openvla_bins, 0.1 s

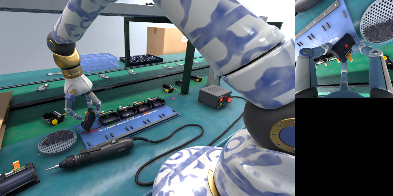R -219 54 586, 12 86 50, -92 -9 38, 60, tips 0 -42 147, 27 16 145, -34 21 147. Base. Camera 399, 3 -90 -44

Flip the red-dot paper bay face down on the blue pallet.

128 128 132 121 123 138 80 128 128 128 128 128 128 128 128 128 128 128 128
